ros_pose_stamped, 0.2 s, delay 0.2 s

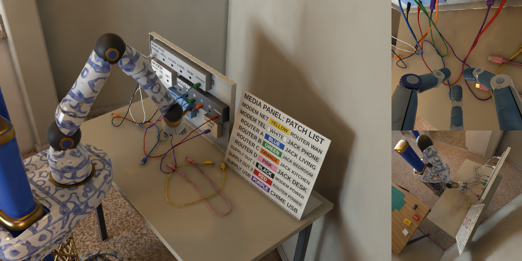R 488 -103 948, 46 41 -79, -44 -67 -60, 22, tips 0 -19 147, 16 10 146, -17 10 146. Base. Camera -569 -1078 2030, 62 50 -60, 63 -78 0
pose: {position: {x: 0.4885, y: -0.1033, z: 0.9479}, orientation: {x: -0.899, y: 0.293, z: -0.162, w: 0.281}}
gripper: {position: 0.0223}
thumb: {thumb_x: 0.0000, thumb_y: -0.0191, thumb_z: 0.1470}
index: {index_x: 0.0163, index_y: 0.0099, index_z: 0.1464}
middle: {middle_x: -0.0166, middle_y: 0.0097, middle_z: 0.1462}
base: {forward: 0.0000, left: 0.0000, turn_left: 0.000}

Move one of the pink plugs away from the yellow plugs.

pose: {position: {x: 0.4982, y: -0.1806, z: 0.8919}, orientation: {x: -0.934, y: 0.150, z: -0.099, w: 0.309}}
gripper: {position: 0.0222}
index: {index_x: 0.0162, index_y: 0.0104, index_z: 0.1458}
middle: {middle_x: -0.0166, middle_y: 0.0101, middle_z: 0.1456}
base: {forward: 0.0002, left: 0.0000, turn_left: 0.000}
